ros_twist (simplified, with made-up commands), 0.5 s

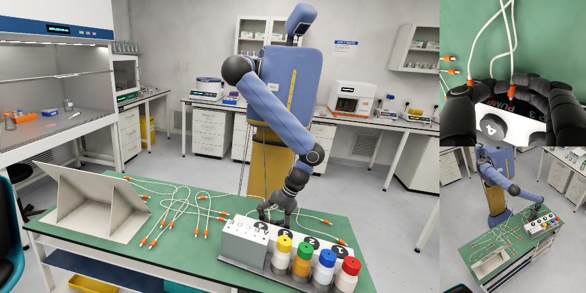R 734 57 42, 1 -29 -96, 8 95 -29, 4, tips 0 -16 159, 15 8 161, -15 13 161. Base. Camera 1572 50 718, -89 -25 -38, -29 95 6

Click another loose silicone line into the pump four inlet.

twist: {linear: {x: 0.005, y: 0.000, z: 0.000}, angular: {x: 0.00, y: 0.00, z: 0.00}}
gripper: {position: 0.000}
thumb: {thumb_x: 0.000, thumb_y: 0.000, thumb_z: 0.000}
index: {index_x: 0.000, index_y: 0.000, index_z: 0.000}
middle: {middle_x: 0.000, middle_y: 0.000, middle_z: 0.000}
cmd_vel: {linear: {x: 0.000, y: 0.000}, angular: {z: 0.000}}
